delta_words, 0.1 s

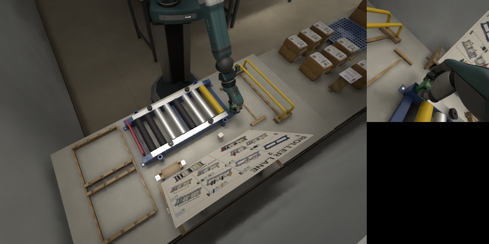R 231 804 477, 0 100 -3, 49 -2 -87, 22, tips 16 30 124, 21 67 125, 4 66 126. Base. Camera 902, -3 90 44, 100 3 0

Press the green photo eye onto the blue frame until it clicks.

R down 1 tipaway 0 open 3t500498500i500502500m500502500 B500500500
